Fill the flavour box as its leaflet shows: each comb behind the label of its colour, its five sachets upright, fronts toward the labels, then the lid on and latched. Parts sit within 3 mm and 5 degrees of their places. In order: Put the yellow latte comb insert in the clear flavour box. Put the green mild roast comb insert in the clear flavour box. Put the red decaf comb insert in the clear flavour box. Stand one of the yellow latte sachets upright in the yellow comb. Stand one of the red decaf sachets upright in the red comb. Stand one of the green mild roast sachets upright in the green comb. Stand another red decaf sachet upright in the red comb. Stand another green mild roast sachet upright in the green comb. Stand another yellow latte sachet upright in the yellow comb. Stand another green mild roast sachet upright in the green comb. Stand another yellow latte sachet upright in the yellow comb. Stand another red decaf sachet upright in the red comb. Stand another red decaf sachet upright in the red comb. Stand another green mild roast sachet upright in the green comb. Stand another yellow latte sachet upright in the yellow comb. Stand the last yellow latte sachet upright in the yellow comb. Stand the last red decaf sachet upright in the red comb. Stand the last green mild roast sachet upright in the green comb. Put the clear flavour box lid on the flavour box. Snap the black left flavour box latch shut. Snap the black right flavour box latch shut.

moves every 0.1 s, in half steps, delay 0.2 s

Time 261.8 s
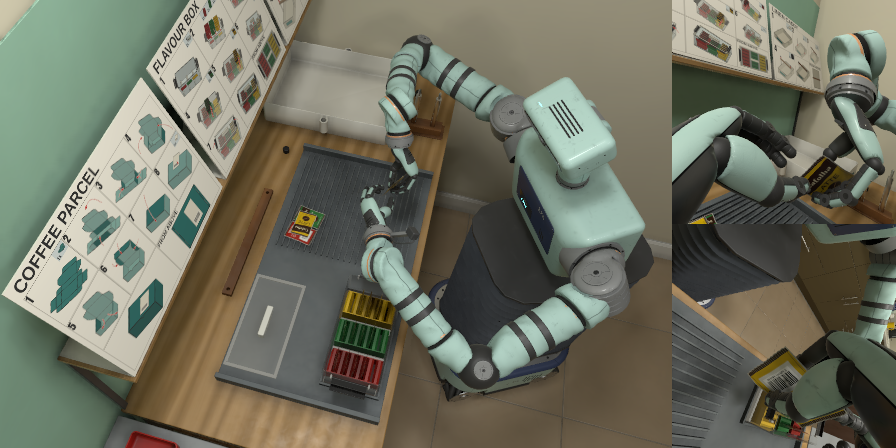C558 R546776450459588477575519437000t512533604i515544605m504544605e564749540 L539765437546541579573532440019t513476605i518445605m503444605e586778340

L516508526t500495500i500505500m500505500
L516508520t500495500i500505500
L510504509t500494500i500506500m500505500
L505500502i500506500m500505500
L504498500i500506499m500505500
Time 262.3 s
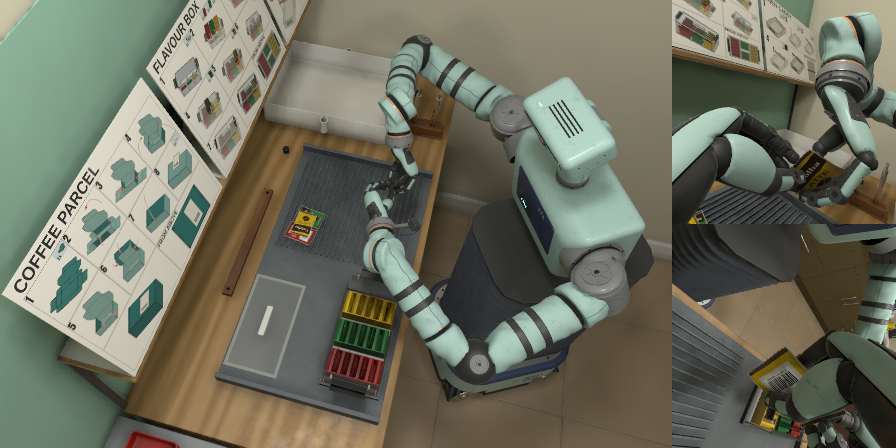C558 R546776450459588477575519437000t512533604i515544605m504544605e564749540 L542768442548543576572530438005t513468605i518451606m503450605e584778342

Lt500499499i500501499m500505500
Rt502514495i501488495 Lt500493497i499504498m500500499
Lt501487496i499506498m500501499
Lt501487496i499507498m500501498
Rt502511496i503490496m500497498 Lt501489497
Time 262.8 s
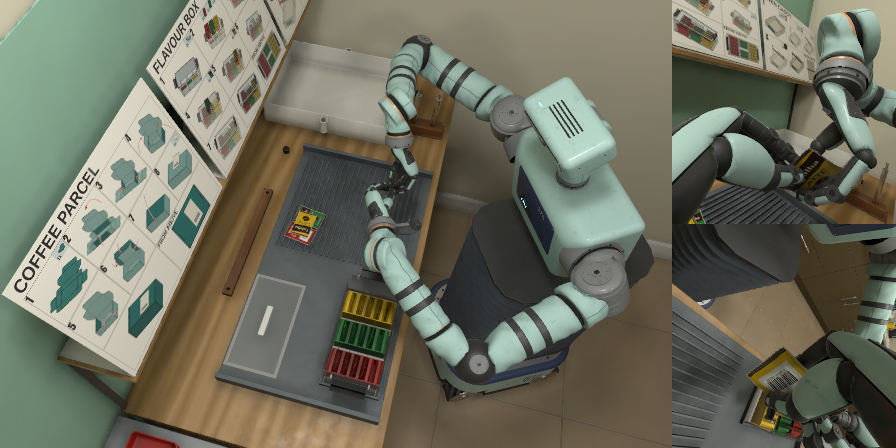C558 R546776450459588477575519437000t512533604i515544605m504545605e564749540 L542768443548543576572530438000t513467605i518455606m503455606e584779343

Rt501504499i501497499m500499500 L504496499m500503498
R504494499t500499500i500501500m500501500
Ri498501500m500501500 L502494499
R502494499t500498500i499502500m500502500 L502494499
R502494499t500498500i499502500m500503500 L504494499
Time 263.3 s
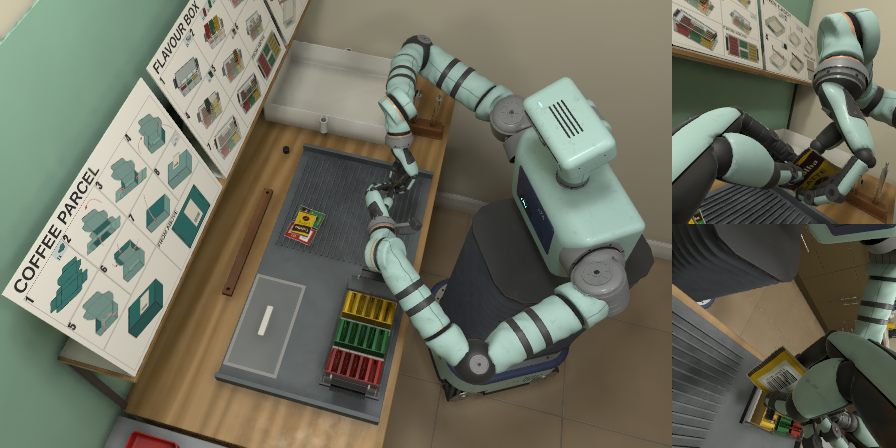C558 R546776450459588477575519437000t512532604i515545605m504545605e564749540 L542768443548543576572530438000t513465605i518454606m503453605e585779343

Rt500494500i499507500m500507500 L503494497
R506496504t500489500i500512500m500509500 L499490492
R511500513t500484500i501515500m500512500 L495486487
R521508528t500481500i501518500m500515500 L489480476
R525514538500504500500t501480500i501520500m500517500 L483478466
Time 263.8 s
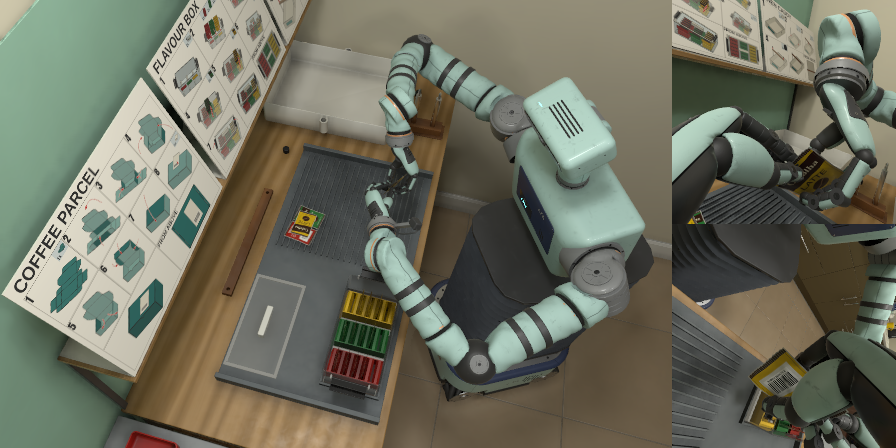C558 R546775451459588477575519437012t512526604i514551605m504552605e565749540 L542767442548543576572530438000t513465605i518454606m503453605e584778342

R505522530496524495500t501482500i501520500m500519500 L480476463
R477528517492548490500i502514500m499515500 L479478461498498501500
R457530505491562488500t500494500i502507500 L480492452488492502500
R448530498491568486500 L481506443476484505500
R446528492489570487500 L485516442468480506500e517450455
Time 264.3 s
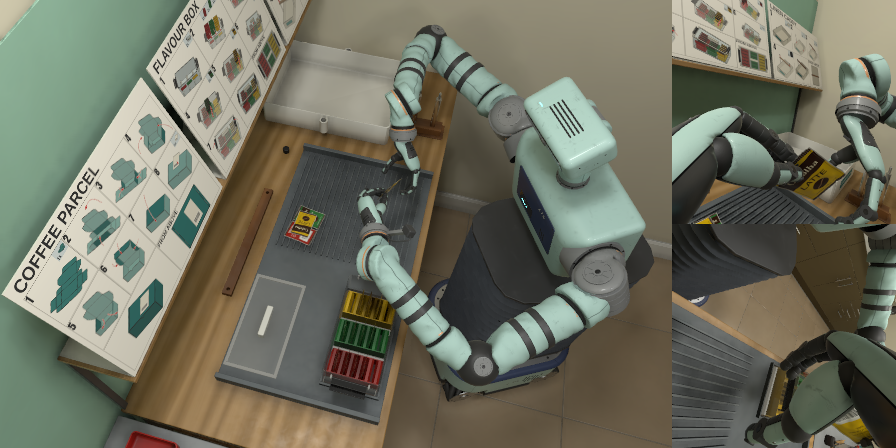C558 R547781458458589482563514423064t513501605i516578606m504576605e574748549 L537762434548544576572530438000t513465605i518454606m503453605e585775340

R446526492489572489500 L487520443466478506500e520446456
R444526493489572489500 L488522445464478507500
R442526494489570489500 L488522445464478507500
R443528496489570489500 L488524445464476507500
R442528494489572489500 L488524445464476507500
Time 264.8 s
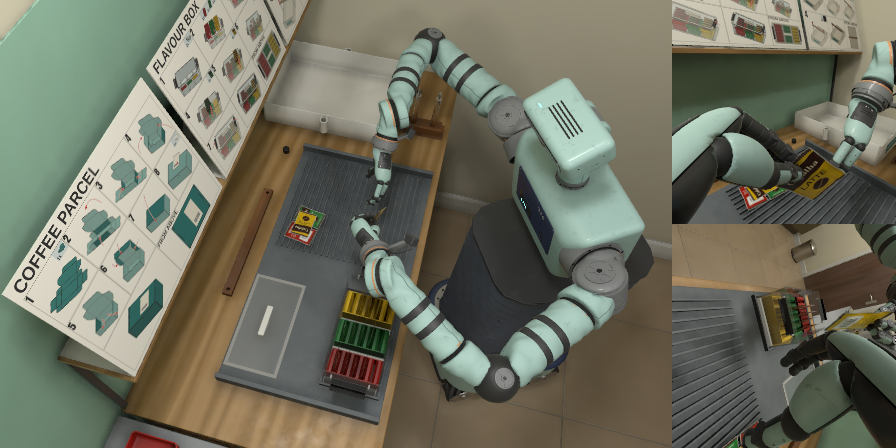C558 R531790458464593500503501400069t513498605i517580606m503580605e572751548 L531768418531566568582517445000t512465605i518454606m503453605e590762329

R442526494489572489500 L487522447464478507500
R442526494489570489500 L487522447463478505500
R442528494489570489500 L487524447463478505500
R441526496491572488500 L487524447462478508500
R441526496491572488500 L487526449464478507500
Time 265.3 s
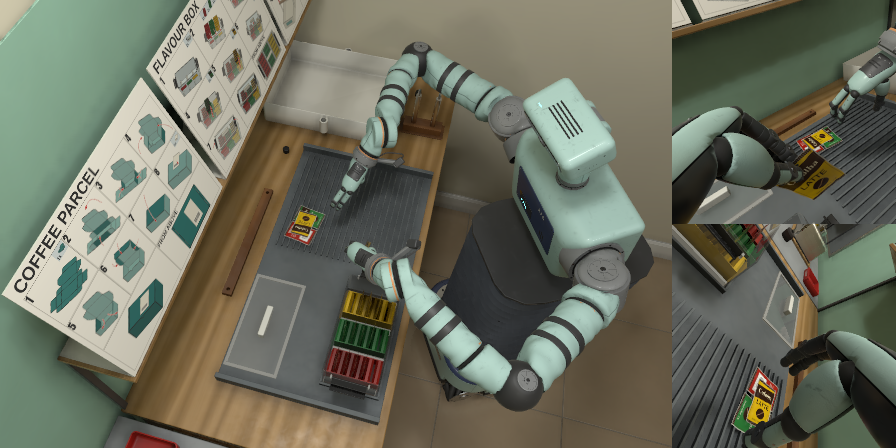C558 R516799457480598510441496420069t513498605i517580606m503580605e565757541 L526776403514587547592507461000t512465605i518454606m503453605e595750323

R441526496490572491500 L490530457470480505500
R443528496490572491500 L494536472480488503500
R443528496491570488500 L500540487490494502500
R444528498491568488500 L501542497496498501500
R448532498492564490500 L503540501
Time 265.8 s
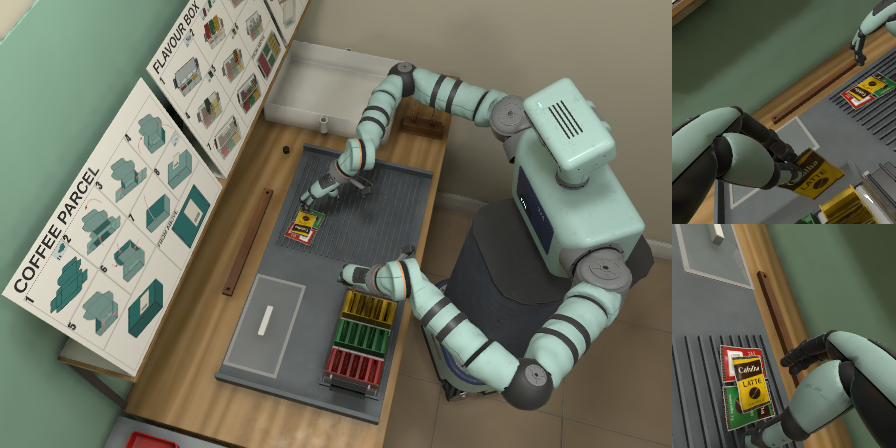C558 R500807457499600507403501475069t513498605i517580606m503580605e555763528 L522785390503597522597503477000t512465605i518454606m503453605e597746322

R463546497493548494500 L504540500
R480554497497528499500 L504536500
R494536500500512500500 L503522501
R500510500501504502500
hold
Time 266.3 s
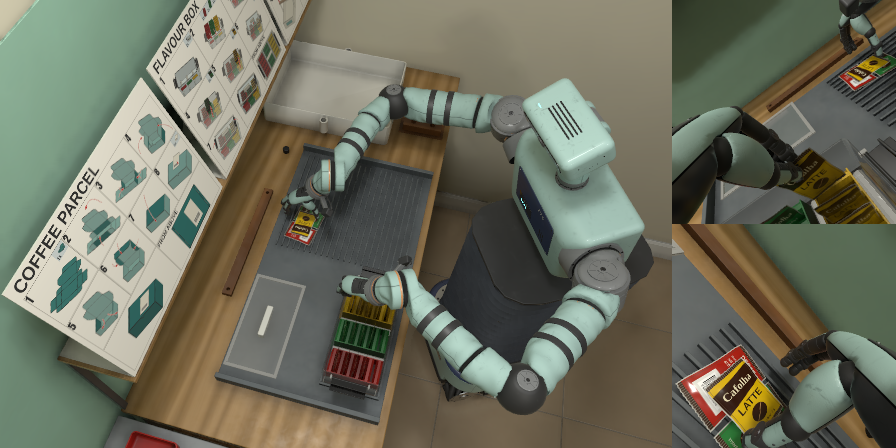C558 R488820456510600498403510523069t513498605i517580606m503580605e550769514 L522797389502598521597503478000t512465605i518454606m503453605e596751322

hold
R502506499499500498500 L502504499506500500500
R502516499497500499500 L501512497511500500500
R502518499 L501516497508500499500
R502514499 L502516499
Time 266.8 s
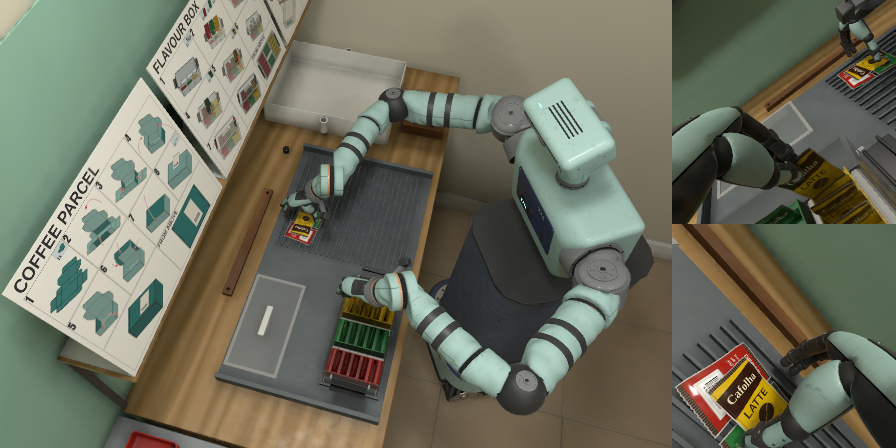C558 R488822456510600498404510525069t513498605i517580606m503580605e550770513 L522799389502597523597503478000t512465605i518454606m503453605e596753321

R503510501 L503508501496500501500
R503508501 L502500499494500502500
R503504501 L502498499496500501500
hold
hold
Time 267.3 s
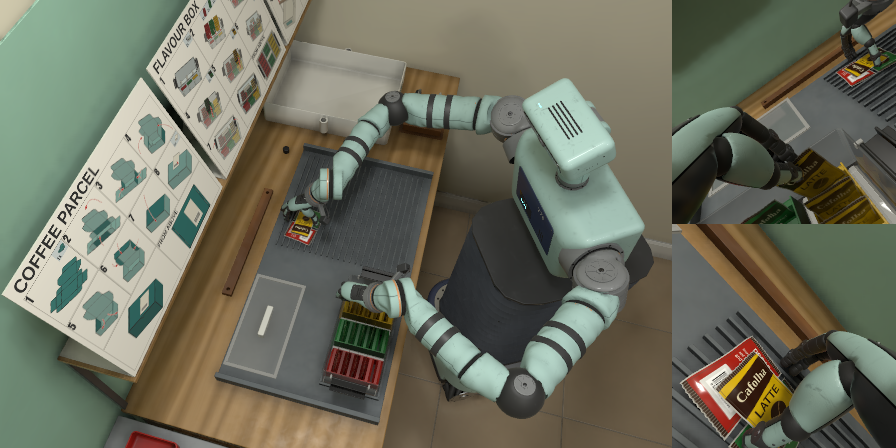C558 R488827456510599497404510525069t513498605i517580606m503580605e550773513 L522802389502597524597503478000t512465605i518454606m503453605e597755321

hold
R498496501499500498500t500505500i500496500m500494500 L504496500498500501500
R496496501t500511500i500490500m500489500 L504498499496500500500
R496496501499500498500t500511500i500490500m500488500 L503502501496500500500
R496496501t500511500i501500500m500501500 L501504504496500501500
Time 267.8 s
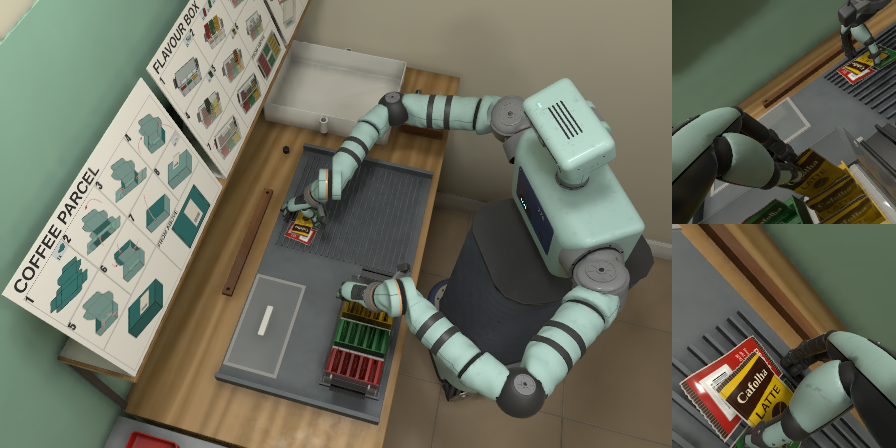C558 R487827456511599497404511525061t513502605i517577606m503576605e550773512 L522803388502598522597503478000t512465605i518454606m503453605e597755321

R498498501499500498500t500510500i500505500 L505506507493500503500
R498496501499500498500t500499500i500500499m500499500 L506506511488500502500
R496496501499500498500t500504500i500494500m500495500 L507504512486500503500
R493498503499500496500t500504499i500492499m500493499 L506504515484500504500
R494498502499500496500t501508499i500492500m500494499 L504504516484500504500
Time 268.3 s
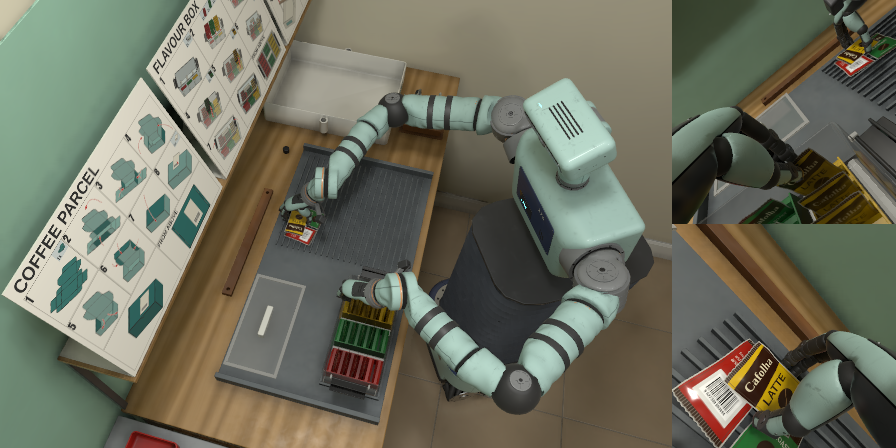C558 R486827456512599496404513525049t513512605i517574605m503573605e550773512 L522805390500599515597503477000t512465605i518454606m503453605e595755323

R496496501499500496500t501509498i500492499m500494499 L504504511486500503500i500508497m501502500
R497496503499500496500t500504499i500496500m500496500 L505500507
R496496501499500496500t500503500i500496500m500496501
R494496502500500496500i500497500m500497500
R496496501500500496500t500503500i500496500m500497500
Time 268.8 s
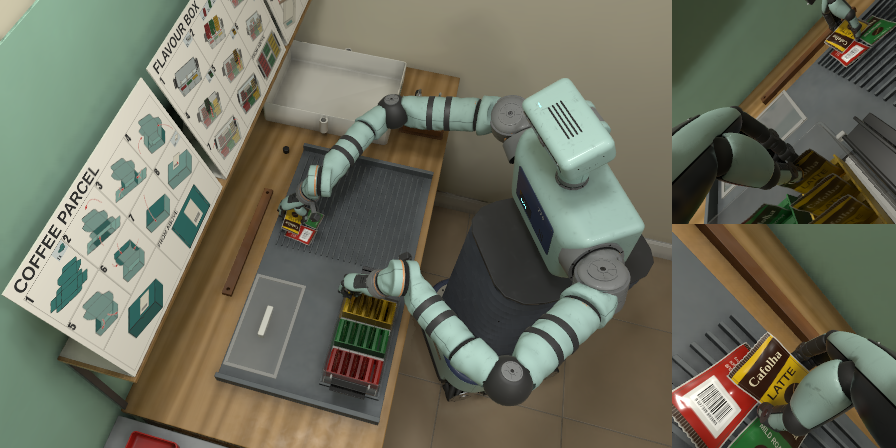C558 R484827457516599495405517525031t513521603i518564605m503564604e549773510 L523806392498600505597503477000t512465605i518455606m504453606e592754326

Rt500505500i500495500m500497500
R501498502499500498500t500506499i500495499m500496500
Rt500506499i500495499
Rt500502500i500497500m500497500
R504496499501500502500t500501500i500498500 Lt501492497i499505498
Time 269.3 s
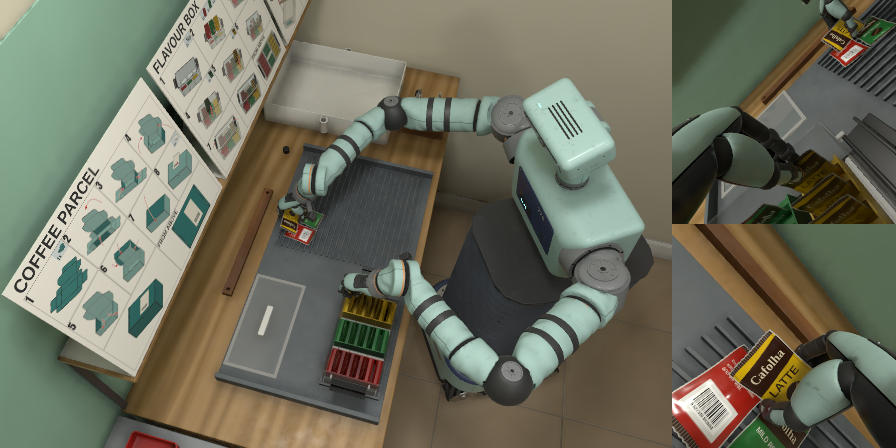C558 R482827457520598495405520525020t513526603i518558605m503559605e549773508 L523806392498600505597503477000t512465605i519455606m504453606e592754326

R504494499501500508500i500498500m500497500 L502498499501500502500t500497499i500502499m500501499
R506492500503500514500t500501500e500496506 Lt500501500i500499500m500499500
R506492500504500516500t500502500i500497500m500497500e501494508 L502498499t500501500i500499500m500498500
R504492500504500518500t500503499 Lt500502500i500498500m500497500
R504492500504500518500t500505499i500496499m500497499 Lt500502500i500497500m500497500
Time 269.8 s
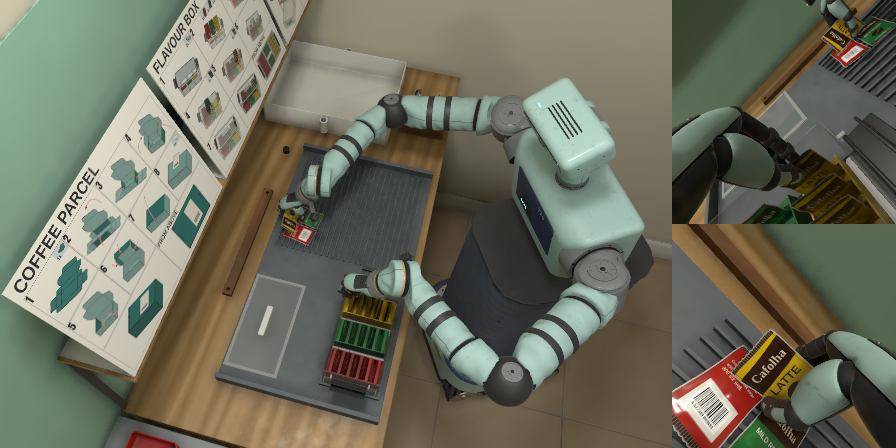C558 R483826457512599497404513525016t513527603i518556605m503557605e549772510 L522806392497600505597504477001t512467605i519454606m504453606e592754326

R504492499504500516500t500506499i500496499m500497499 L500496500t500506500i500495500m500493501
R504494499t499499502i500498501m500496501 L500486500i500497500m500493501
Rt499498502 L503474501t500503499m500493500
Rt499499502i500499501m500497501 L503460501i499500500m500497500e499472503
Rt500502501i500495500m500495500 L503448501m500502499
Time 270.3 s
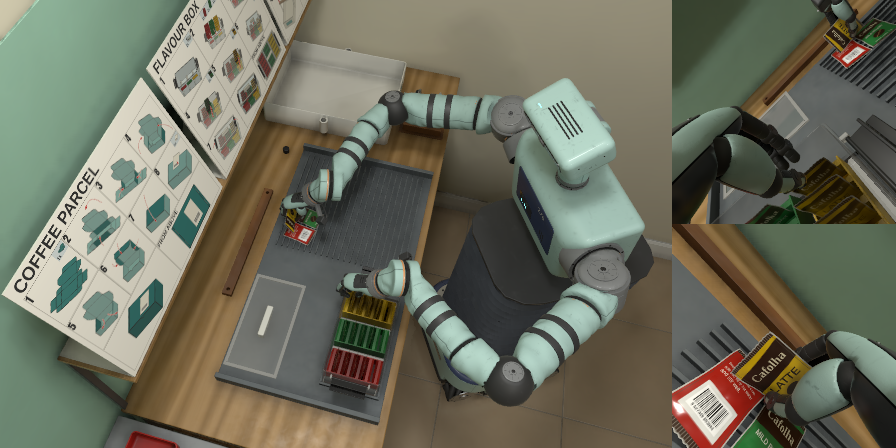C558 R483826457500600500403501525008t513530604i517552605m503551605e550772512 L522804392497600505597504477012t512472605i519450606m504446606e592753326

Rt500504500i500495500m500494500 L502440499m500505500
R503496501501500502500t500505500i500495500 L502440499
Rt500505500i500494500m500494500 L503462501
R502496499t500502499i500496499m500499499
Rt501508497i500495498m501497498 L502496499
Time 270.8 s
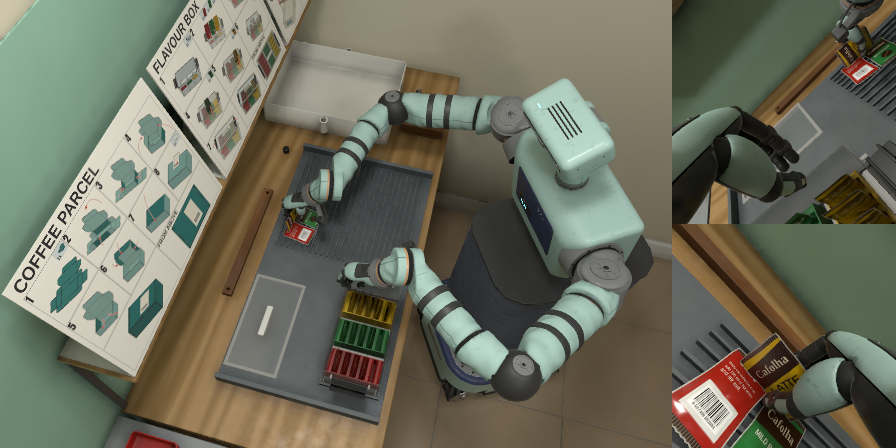C558 R483825457500600500403500525001t513533605i518547606m503546606e550772513 L522791392497600505597504477010t512472604i518450606m504449605e593745326

Rt502514494i499492496m501496497
R504490499t502518492i499491495m501495497 L500496500503498501500t500502500i500497499m500497500
R505458490494496502500t502516493i499491496 L484486502523492504500t500506500i500494499m500493500
R508428476489490504500i500490496m500494497 L465476503543484507500
R517426449480478510500t501515494 L457474499553480510500
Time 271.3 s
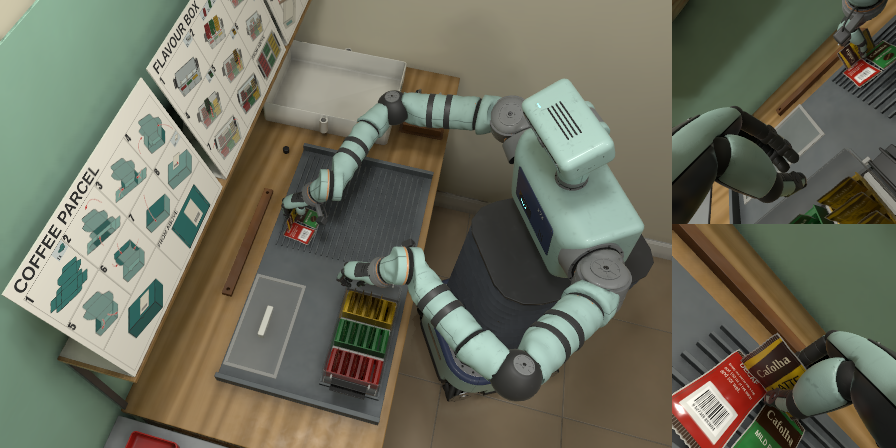C558 R483822456499600498403500524000t513535604i517546605m504545605e550771513 L520790393496599512598506480013t512474604i518448605m504448605e593746325

R521438424470468516500 L458476501555480511500
R523448412464464518500 L458476503555478511500
R524450410461462517500 L456476503555478511500
R524452410459460517500e503516497 L455476506555480511500
R521452409460460519500e500518489 L457480510553480510500
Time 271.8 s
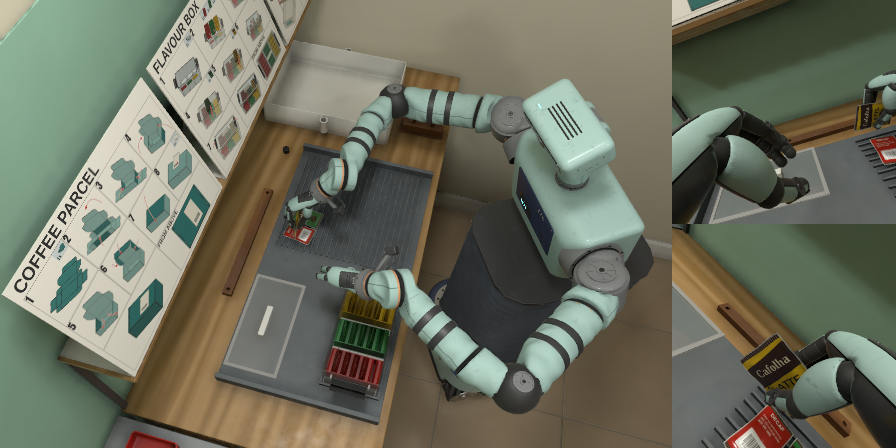C558 R487806435491595470401489497000t513534604i519545605m503545605e550770516 L508783395481580556598519506022t512478604i518444605m504443605e595757323

R521452409460460519500 L460496524542484510500
R520456416463464516500 L466512534531488508500
R513472448476478509500 L480510527
R506488483489492504500 L495502510505496502500
hold
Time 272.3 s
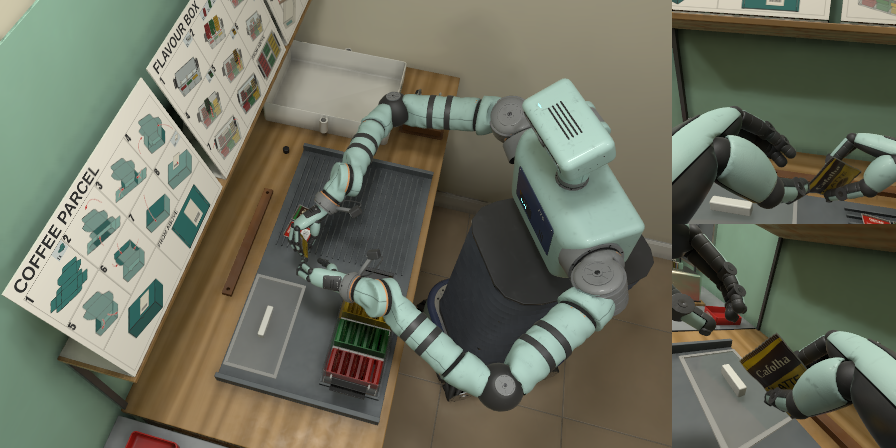C558 R491795414492580441408471473000t513534604i519545605m503545605e550774513 L497782401469557576595519524022t512478604i518444605m504443605e592768327

L505496502
hold
hold
R502500499
R502500499 L503496503
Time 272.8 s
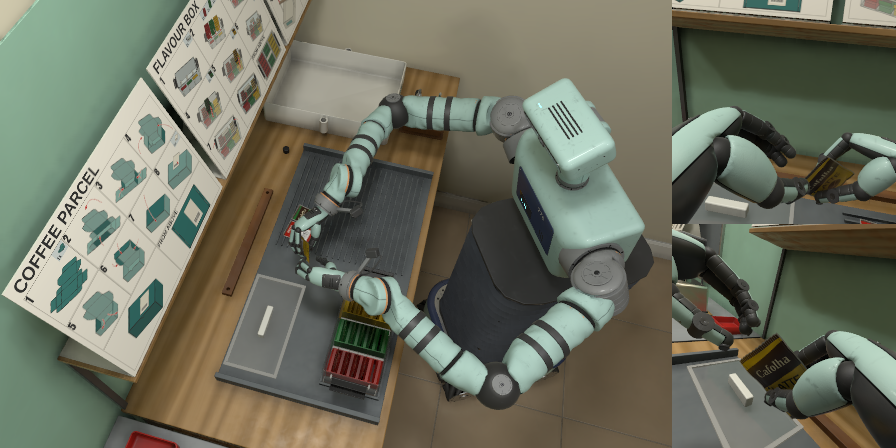C558 R492794413492578438409470473000t513534604i519545605m503545605e550775512 L497782401468556576595520525022t512478604i518444605m504443605e592771328

L503496503
R503498501
hold
hold
L502502510497492499500t500495500i500504500m500505500
L500508517497486499500
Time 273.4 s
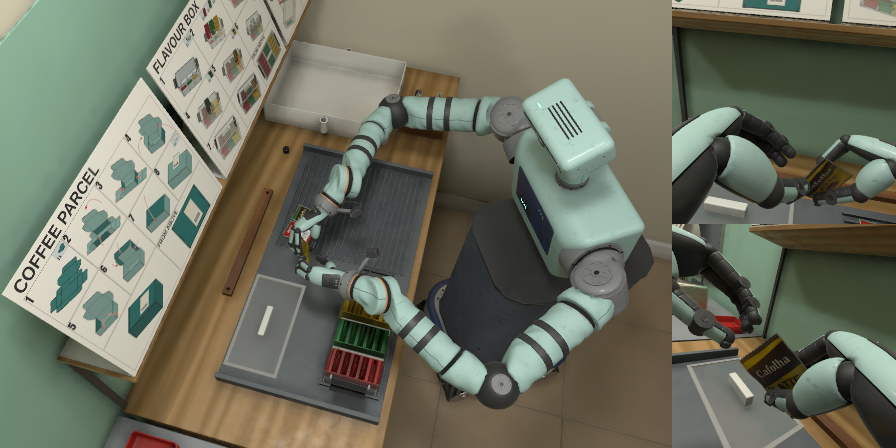C558 R492795413493578438409470473000t513534604i519545605m503545605e550775512 L497782401468556576595520525022t512478604i518444605m504443605e591771329

L496512523497488499500t500495500
L492514524t500495500i500504500m500505500
L494510519t500496500i500504500m500505500
L498506511t500496500m500505500
Lt500496500i500504500m500505500
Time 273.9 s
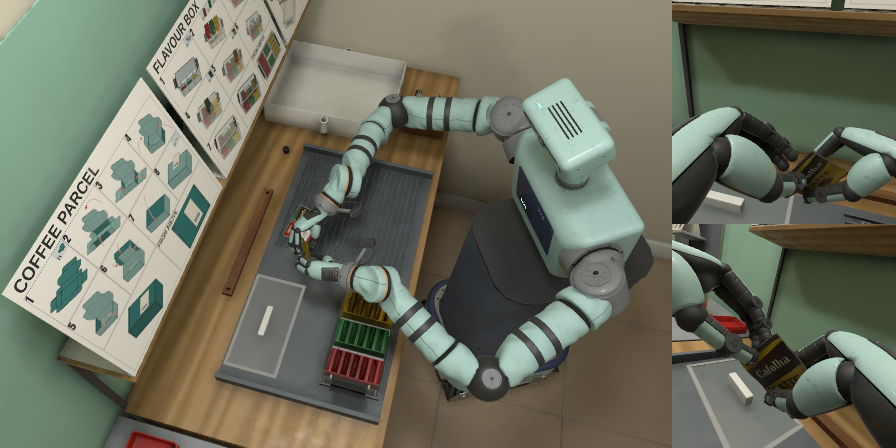C558 R492795413493578438409470473000t513534604i519545605m503545605e550775512 L495785406463558573593519532011t512472604i518449605m504449605e589776333

Lt500496500i500504500m500505500
Lt500496500i500504500m500505500
Lt500499500i500504500m500501500
Lt500500499i500504500
Lt500495499i500501500m500502499
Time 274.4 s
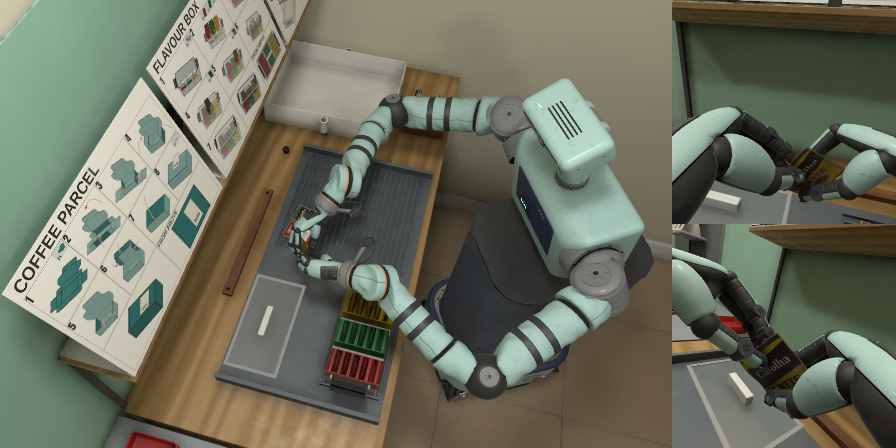C558 R492795413493578438409470473000t513534604i519545605m503545605e550775512 L495786407463558573593519532001t513468605i518454605m504455606e588777335

Lt501491497i500502498m500504498
Lt501489497i500503498m500505498
Li499504498
hold
Rt502515494i498489495 Li499505498
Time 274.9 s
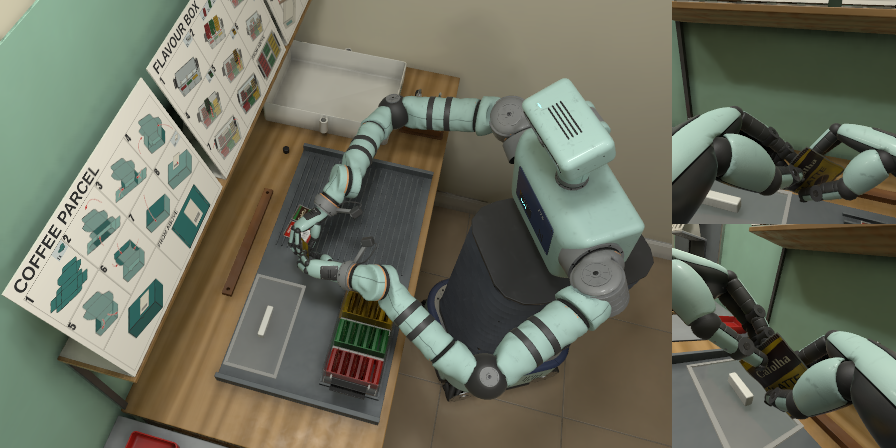C558 R492795413493578438409470473000t513534604i519545605m503545605e550775512 L495786407463558573593519532000t513467605i518455605m504455606e588777335

hold
hold
Rt501508497i500495498m500497498 L504494499
R503494501t500501500i501500500m500501500
Rt500499500i501501500 L503494501
